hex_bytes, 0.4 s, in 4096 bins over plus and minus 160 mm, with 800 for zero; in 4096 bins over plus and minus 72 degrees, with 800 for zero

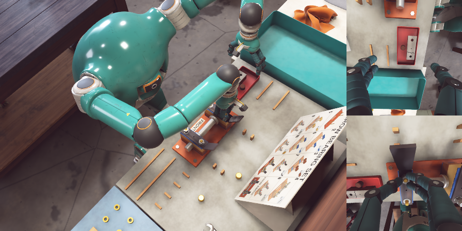R 77 1107 633, 1 100 1, -67 1 -74, 6, tips 0 -12 145, 12 11 146, -12 12 146. L 158 1034 806, 0 100 0, -74 -1 67, 115, tips 0 66 145, 12 -65 146, -12 -65 147. Base. Camera 1209, -9 86 49, 99 11 0

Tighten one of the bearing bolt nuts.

80880A8008007FAD33FFF800800800800800800800800800800800800800800800165800800800800800800800800800800800800
